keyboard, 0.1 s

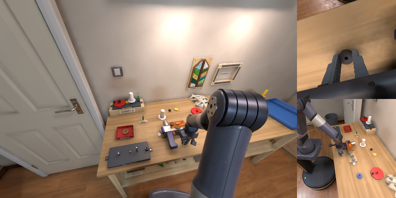R 260 663 384, 0 100 1, -98 0 -20, 24. Base. Camera 1501, 0 59 81, 100 0 0

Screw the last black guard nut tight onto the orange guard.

> r6 x24
